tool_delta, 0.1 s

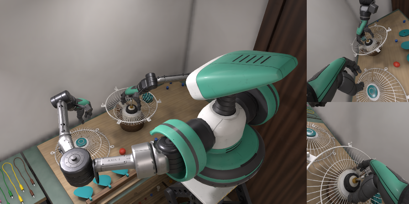R -78 1005 1096, -1 100 0, -86 -1 51, 80, tips 15 -1 124, 24 94 125, 6 94 125, -10 40 66, -21 39 60. L -279 925 909, 0 100 -1, -35 -1 -94, 26, tips 15 -26 124, 24 -67 125, 6 -67 125, -10 -40 66, -21 -39 59. Base. Camera 1159, 2 67 75, 100 -4 0

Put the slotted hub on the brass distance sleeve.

R499501481500500500501t500500500i500500500m500500500r500500500l500500500 L500500500500500500501t500500500m500500500r500500500l500500499 B500500500
